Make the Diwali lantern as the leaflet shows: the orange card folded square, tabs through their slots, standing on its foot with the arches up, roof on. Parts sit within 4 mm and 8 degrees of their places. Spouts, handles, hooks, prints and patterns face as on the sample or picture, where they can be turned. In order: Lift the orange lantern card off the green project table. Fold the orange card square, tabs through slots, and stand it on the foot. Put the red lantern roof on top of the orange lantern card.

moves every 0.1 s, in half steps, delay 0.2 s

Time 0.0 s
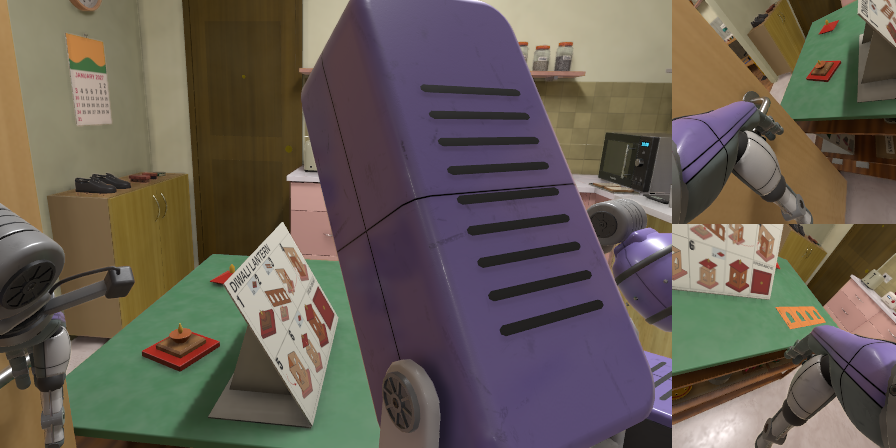C515 R590589433500600500447500585096t515488623i521606624m504606625r487607622e632585362 L426576349500600500553500415096t515512623i521394624m504394625r487393622e409562267

hold
R500496500 L500496500
R500486500e500490500 L502486499e500502509
R502472499e500476500 L502472499e502496513
R502460499e500464500 L500460500e503488514
R499452498e500454500 L499452498e504480516
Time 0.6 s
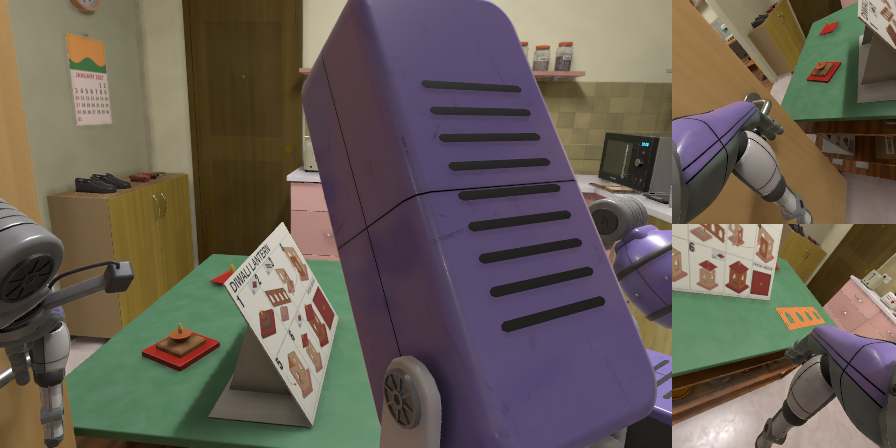C515 R590587433500600500447500585096t515488623i521606624m504606625r487607622e632584362 L426574348500600500553500415096t515512623i521394624m504394625r487393622e409563268

R499450498e502450499 L500450500e506474515
R500454500e503452496 L500454500501500502500e505470509
R501456502501500502500e503454496 L500456500e505470509
R500456500e503456496 L500456500e505468506
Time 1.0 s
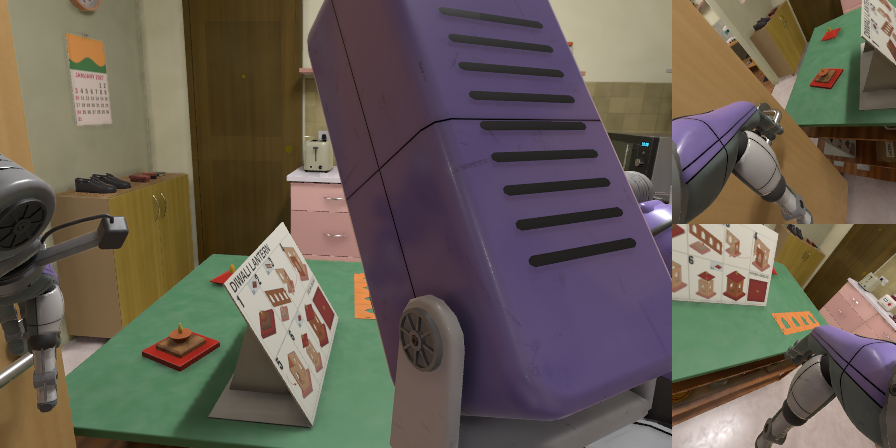C515 R590577433500600500447500585096t515488623i521606624m504606625r487607622e632575362 L426564348500600500553500415096t515512623i521394624m504394625r487393622e410558271

R500454500e503452496 L500454500e505466509
R498458501e502454499 L500458500e505466506
R498460501e502458499 L500462500e505470504
R500464500e501462497 L500464500e505472504
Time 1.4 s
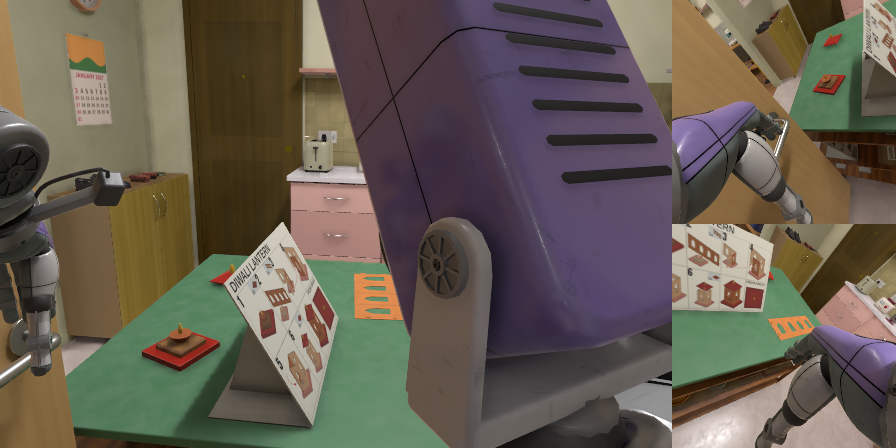C515 R590568433499600500447499585096t515488623i521606624m504606625r487607622e632565361 L426555348499600500553501415096t515512623i521394624m504394625r487393622e411552273

R500458500e503454496 L500458500e505468506
R500454500e503450496 L500454500e505464506
R500456500e501452497 L500456500e505464506
R501456502e501452497 L501458502e505466506
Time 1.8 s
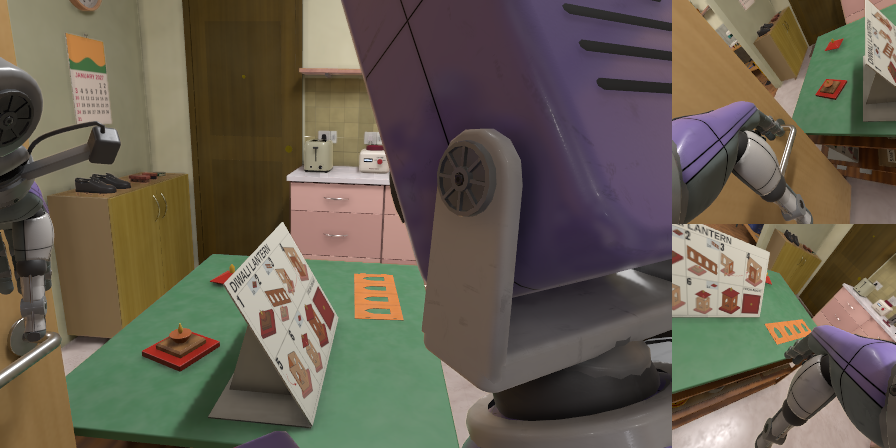C515 R590559433499600501447499585096t515488623i521606624m504606625r487607622e633556361 L426546348499600501553501415096t515512623i521394624m504394625r487393622e412545274

R501456502e503448496 L501456502e506464508
R500462500e503454496 L498462501e506470508
R500472500499500498500e501464497 L498472501e506478504
R500486500e499480498 L498486501499500498500e506490504
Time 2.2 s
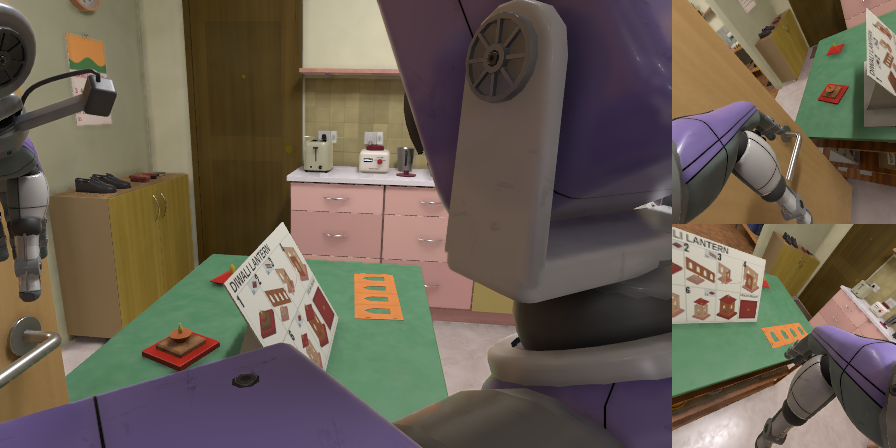C515 R590550433499600500447499585096t515488623i521606624m504606625r487607622e633546360 L426537349499600500553501415096t515512623i521394624m504394625r487393622e413538276

R498498501e497494499 L501498502e504500507
hold
hold
hold
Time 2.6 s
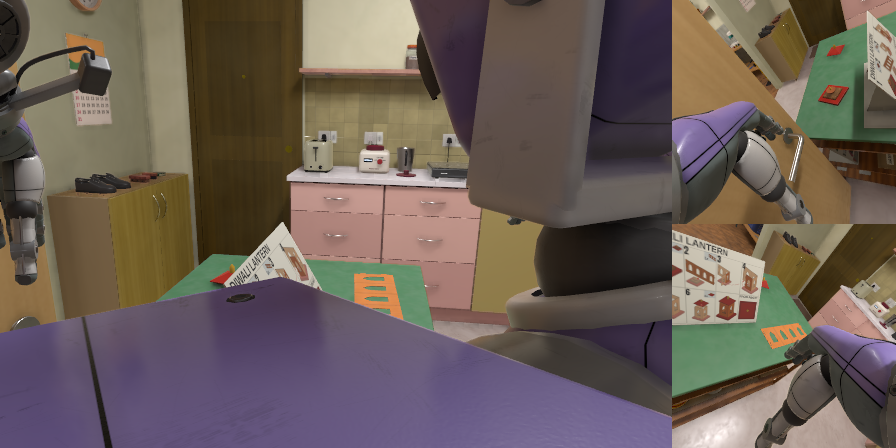C515 R590548433500600500447500585096t515488623i521606624m504606625r487607622e633541360 L426535349500600500553500415096t515512623i521394624m504394625r487393622e414535277

hold
B501499500
B502495499
B505490497
B508483496
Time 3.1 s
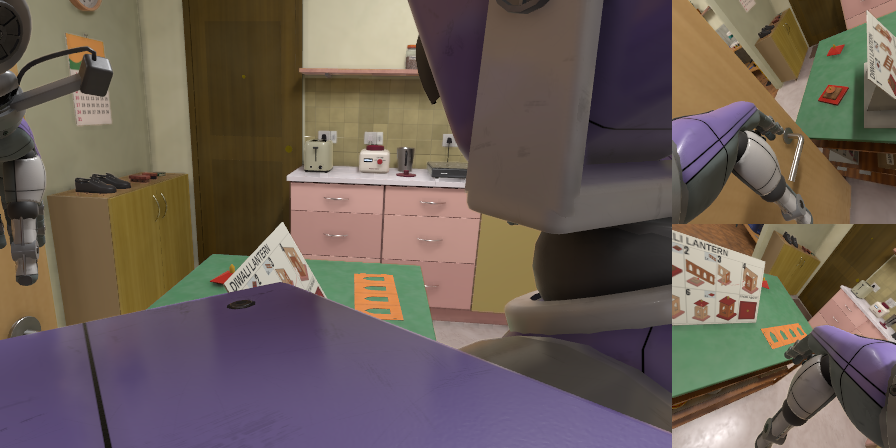C515 R590548433500600500447500585096t515488623i521606624m504606625r487607622e633541360 L426535349500600500553500415096t515512623i521394624m504394625r487393622e414536277

B511478495
B514473494
B516468493
B518465492
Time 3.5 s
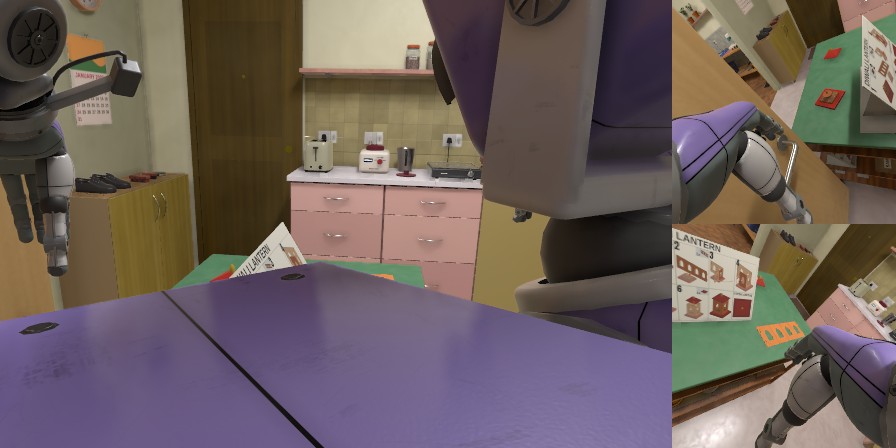C515 R595547438500600500448500585096t515488623i521606624m504606625r487607622e638541365 L430535356500600500552500415096t515512623i521394624m504394625r487393622e418536284

B518463491
B518462491
B518462491
B519463492
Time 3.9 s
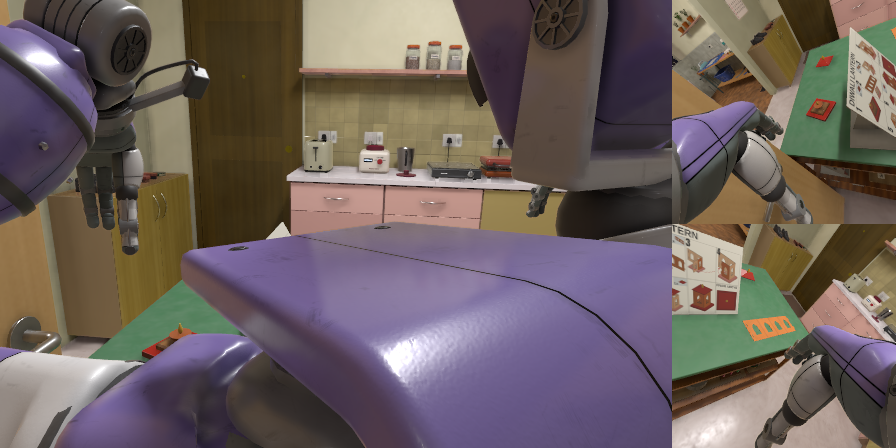C515 R607548450500600500450500586096t515488623i521606624m504606625r487607622e648541376 L440535372500600500550500414096t515512623i521394624m504394625r487393622e426536300

B518466492
L497500499 B516469493
B513472493
B511476494
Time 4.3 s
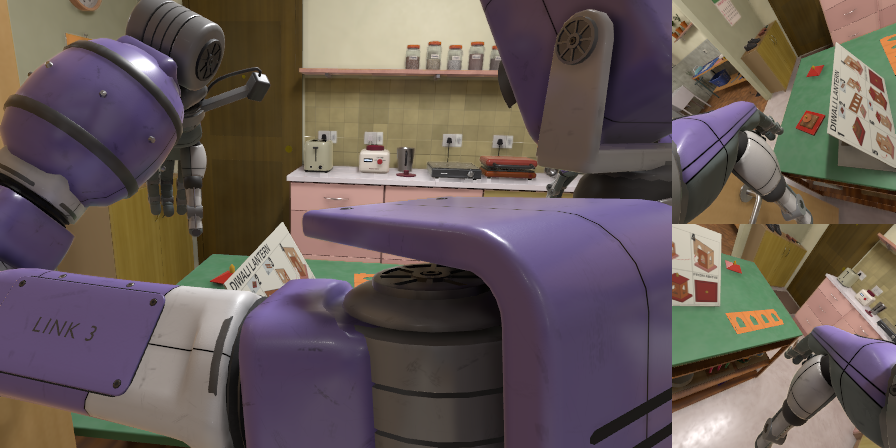C515 R621548463500600500452500588096t515488623i521606624m504606625r487607622e659541388 L452535389500600500548500412096t515512623i521394624m504394625r487393622e436536317

B509482496
B506488497
B503494499
hold
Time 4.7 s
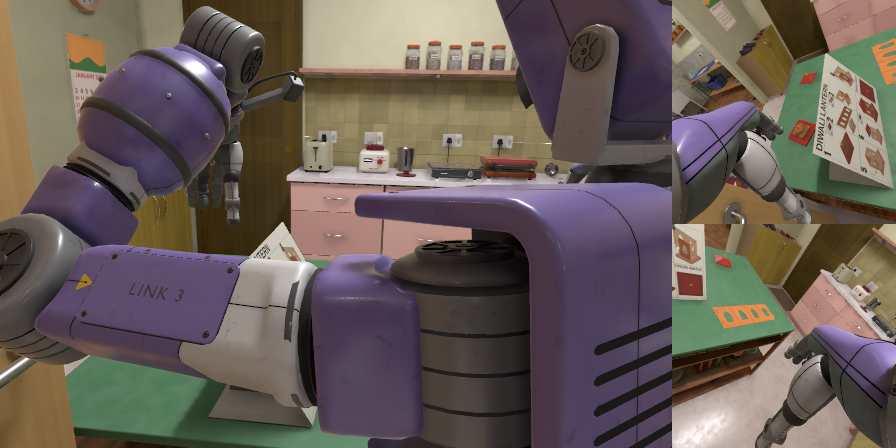C515 R630548472500600500453500588096t515488623i521606624m504606625r487607622e667541395 L460535400500600500547500412096t515512623i521394624m504394625r487393622e442536329

B501500500
B501499499
B501497499
B502496499
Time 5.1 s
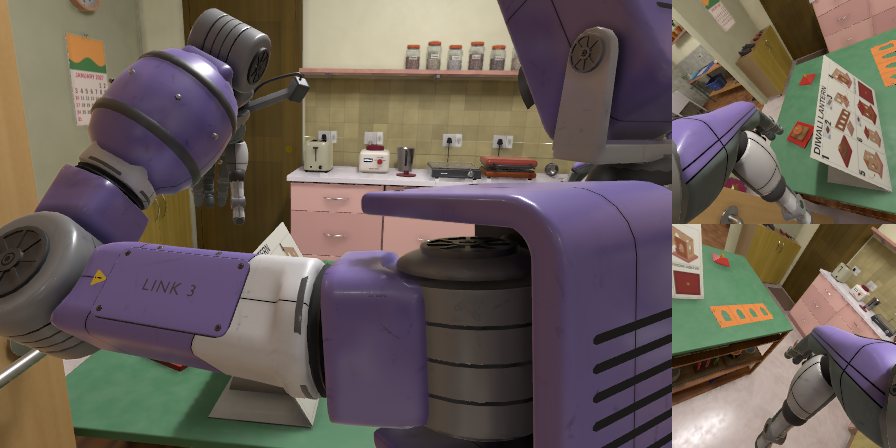C515 R631547472500600500453500588096t515488623i521606624m504606625r487607622e668541396 L461535401500600500547500411096t515512623i521394624m504394625r487393622e443536330

B503495499
B503495499
B503494499
B503493499
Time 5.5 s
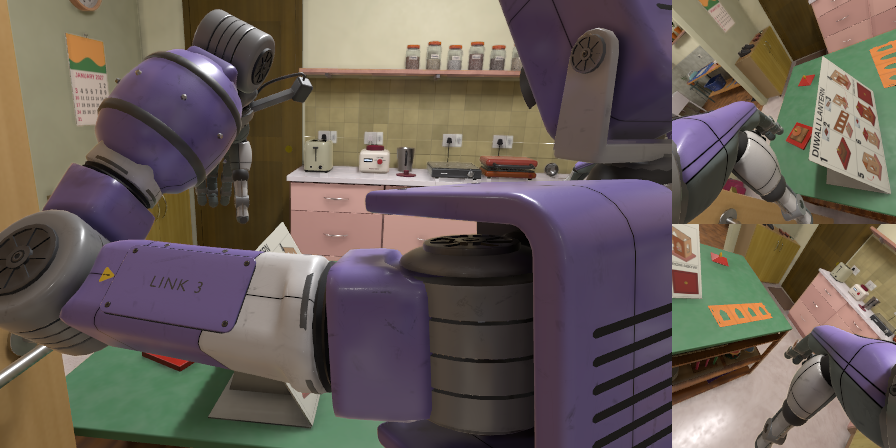C515 R633547474500600500454500589096t515488623i521606624m504606625r487607622e670541398 L462535403500600500546500411096t515512623i521394624m504394625r487393622e445536333

B503492498
B504492498
B505492498
B505492498
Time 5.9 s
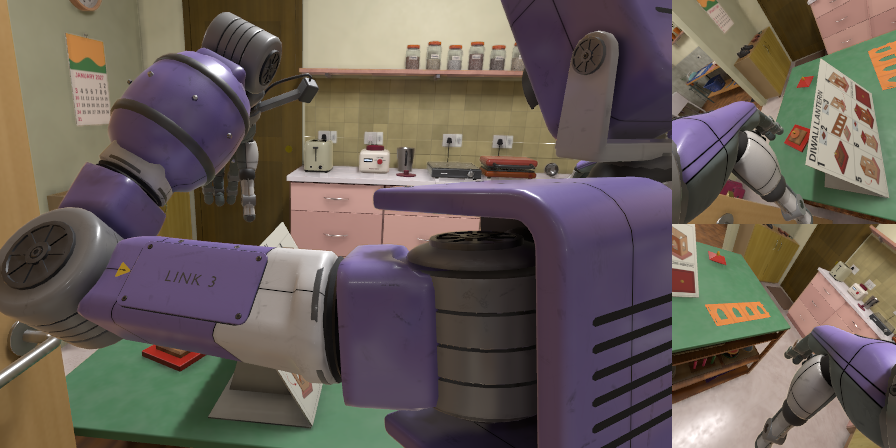C515 R635548476500600500454500589096t515488623i521606624m504606625r487607622e672541399 L464535405500600500546500411096t515512623i521394624m504394625r487393622e446536335

B504491498
B504490498
B505490498
B505490497
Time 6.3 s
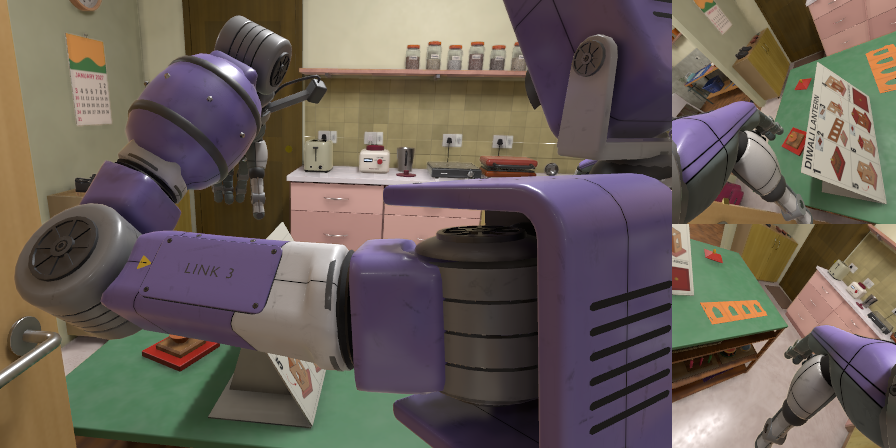C515 R638548479500600500455500589096t515488623i521606624m504606625r487607622e675541403 L467535410500600500545500411096t515512623i521394624m504394625r487393622e449536340

B505490497
B505490498
B505490498
B505490498
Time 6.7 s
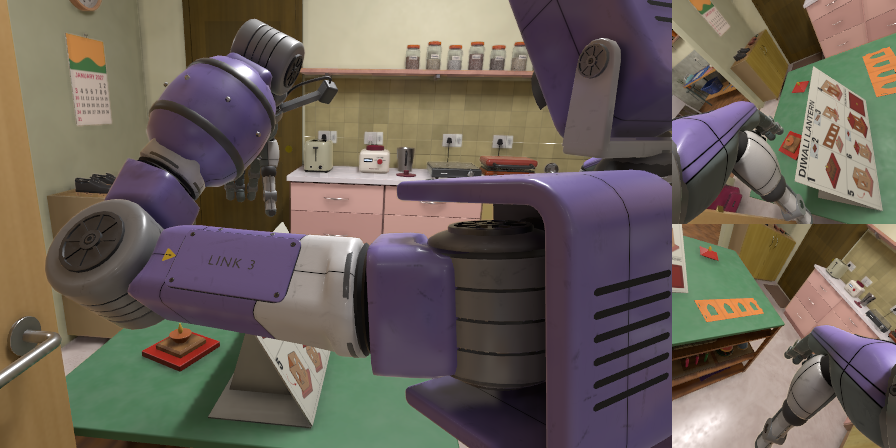C515 R642548482500600500455500589096t515488623i521606624m504606625r487607622e678541405 L470535414500600500545500411096t515512623i521394624m504394625r487393622e451536343

B505490497
B505490498
B505491498
B505491498
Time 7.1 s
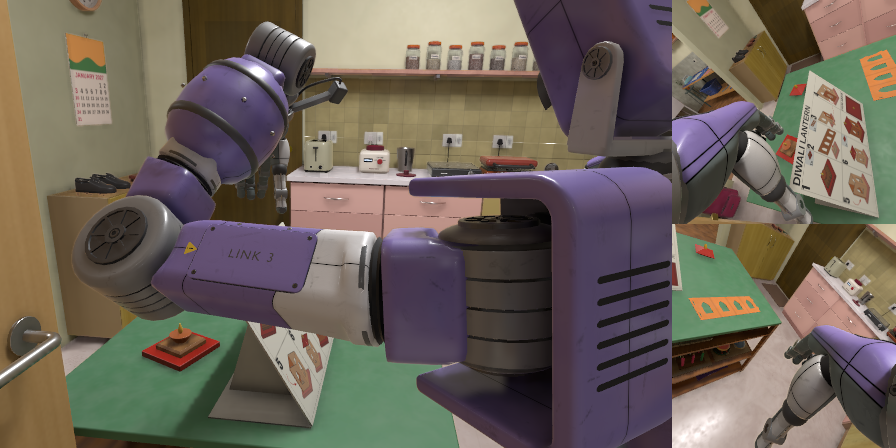C515 R646548485500600500456500590096t515488623i521606624m504606625r487607622e681541408 L473535418500600500544500410096t515512623i521394624m504394625r487393622e454536348

B504492498
B504492498
B503493498
B503494499
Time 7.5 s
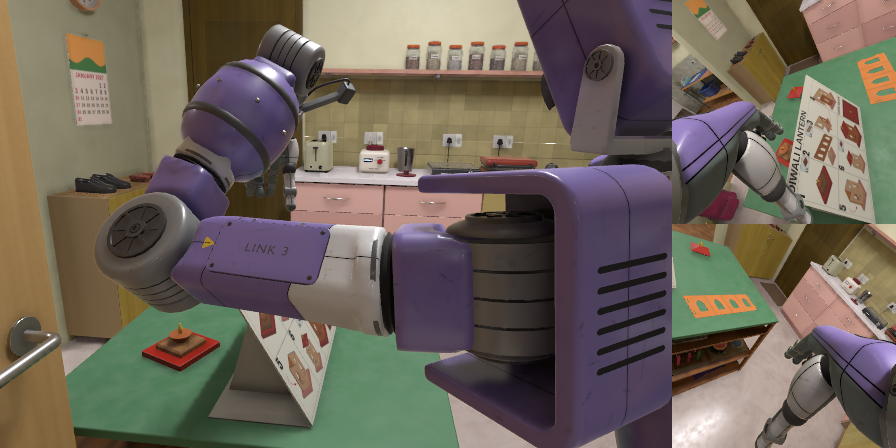C515 R649548488500600500456500590096t515488623i521606624m504606625r487607622e684541411 L476535422500600500544500410096t515512623i521394624m504394625r487393622e457536352

B503495499
B503495499
B502496499
B501497499
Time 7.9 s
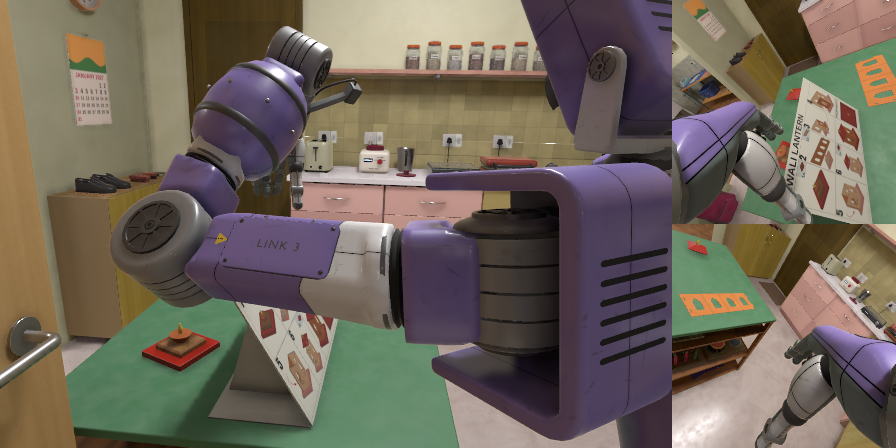C515 R651548490500600500457500590096t515488623i521606624m504606625r487607622e686541413 L478535425500600500543500410096t515512623i521394624m504394625r487393622e459536355

B501498499
hold
hold
hold
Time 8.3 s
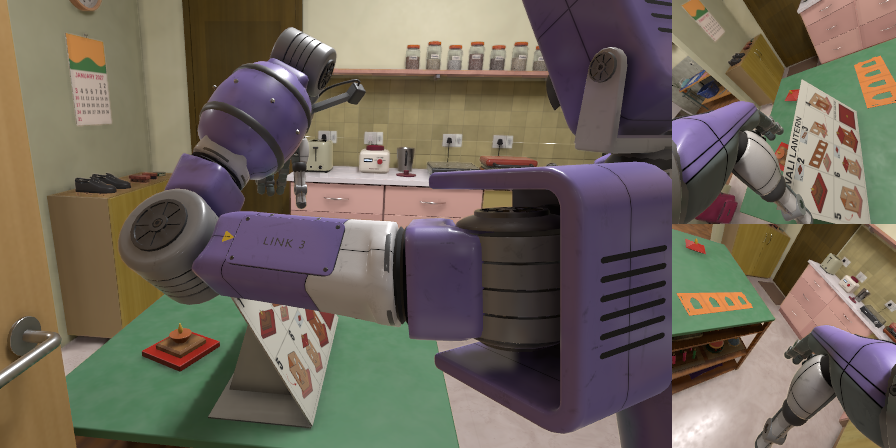C515 R653547491500600500457500590096t515488623i521606624m504606625r487607622e687541414 L480535427500600500543500410096t515512623i521394624m504394625r487393622e460536357

hold
hold
hold
hold
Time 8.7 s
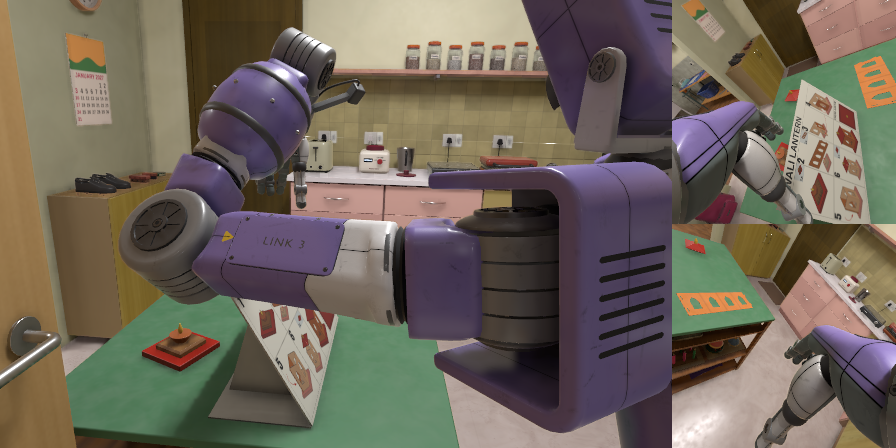C515 R653548491500600500457500590096t515488623i521606624m504606625r487607622e687541414 L480535427500600500543500410096t515512623i521394624m504394625r487393622e460536357

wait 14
B500498501
B500497502
B500496503
B500495503
B501494504
B501493505
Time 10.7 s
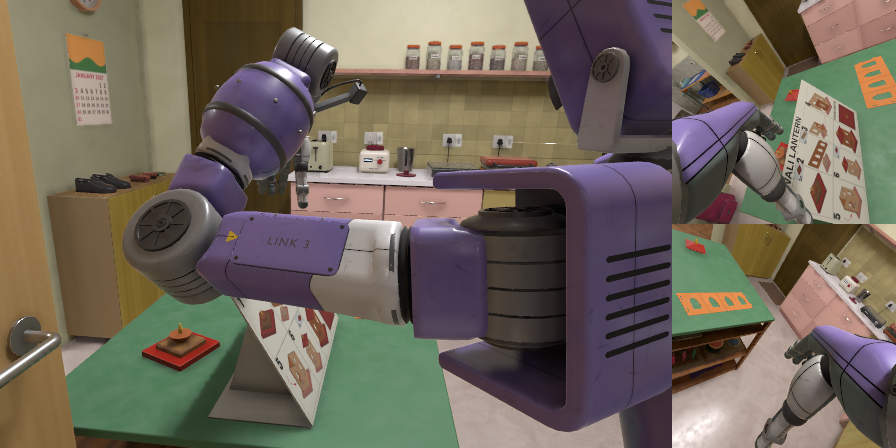C515 R653548492500600500456500590096t515488623i521606624m504606625r487607622e688541415 L480535427500600500544500410096t515512623i521394624m504394625r487393622e461536356

B500492505
B500491506
B501490507
B501488508
